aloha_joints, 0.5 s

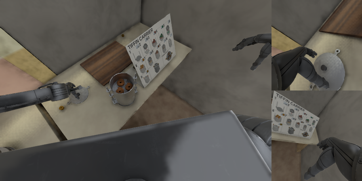R joints -65 63 93 126 90 -81 9, 322 -466 336, 0 0 -100, 100 0 0, 81, tips 13 -11 103, 18 89 104, 3 90 105, -11 90 102, -24 88 86. L joints 83 65 -123 116 24 -60 106, 458 317 45, 0 0 -100, -92 -40 0, 81, tips 13 9 103, 20 -88 104, 5 -89 105, -8 -34 56, -18 -33 50. Torso joints 765. Base. Camera 114 -12 615, 45 -8 -89, -17 -98 0
[1.444, 1.142, -2.141, 2.028, 0.412, -1.042, 1.843, 1.00, 0.013, 0.009, 0.103, 0.020, -0.088, 0.104, 0.005, -0.089, 0.105, -0.008, -0.034, 0.056, -0.018, -0.033, 0.050, -1.130, 1.095, 1.621, 2.207, 1.569, -1.410, 0.163, 1.00, 0.013, -0.011, 0.103, 0.018, 0.089, 0.104, 0.003, 0.090, 0.105, -0.011, 0.090, 0.102, -0.024, 0.088, 0.086, 0.765, 0.000, 0.000, 0.000]

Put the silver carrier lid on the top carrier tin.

[1.364, 1.095, -2.136, 1.961, 0.341, -1.012, 1.911, 0.45, 0.013, -0.019, 0.104, 0.020, -0.063, 0.105, 0.005, -0.065, 0.105, -0.008, -0.034, 0.056, -0.018, -0.033, 0.050, -1.130, 1.095, 1.622, 2.207, 1.569, -1.410, 0.163, 1.00, 0.013, -0.011, 0.103, 0.018, 0.089, 0.104, 0.003, 0.090, 0.105, -0.011, 0.090, 0.102, -0.024, 0.088, 0.086, 0.765, 0.000, 0.000, 0.001]
